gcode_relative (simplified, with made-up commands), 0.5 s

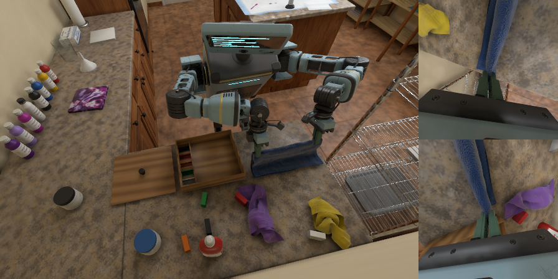R 562 -50 1021, 34 0 -94, 94 -2 34, 5. L 557 220 1019, 34 -1 -94, -94 1 -34, 5. Base. Camera 963 -300 1763, -57 7 -82, 19 98 -5

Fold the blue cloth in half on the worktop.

T1 G91 G1 X-31.3 Y1.2 Z-28.2 A0.0 B-2.6 C0.0 S4.6
T2 G91 G1 X-31.2 Y0.3 Z-28.2 A0.0 B-2.1 C0.0 S4.6
